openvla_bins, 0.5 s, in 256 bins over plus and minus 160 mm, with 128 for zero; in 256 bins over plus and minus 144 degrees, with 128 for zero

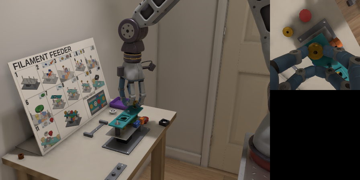R -15 44 911, -4 94 35, 50 32 -81, 18, tips 18 -16 145, 18 18 146, -18 4 141, -18 -4 141. Base. Camera 495, -1 -93 -37

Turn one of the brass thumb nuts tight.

127 126 133 128 148 136 7 128 128 128 128 128 128 128 128 128 128 128 128 128 128 128
